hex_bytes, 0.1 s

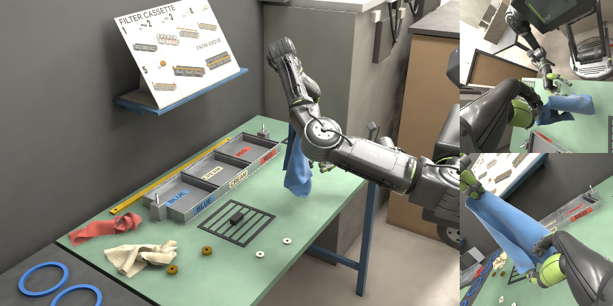R 246 760 1277, -78 26 -57, -59 0 81, 35, tips 15 23 125, 24 72 125, 6 72 125, -10 40 65, -22 39 59. L 191 578 1297, -20 95 22, -97 -17 -15, 0, tips 15 -45 121, 23 -56 124, 7 -55 124, -10 -43 56, -22 -42 51. Base. Camera 915, -2 48 88, 100 5 0

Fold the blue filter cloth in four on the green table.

80B7FC85D800800800A2E800800800800800800800800800800800800800800800800800800800800800FFF800800800800800800800800800800800800800800800800800800
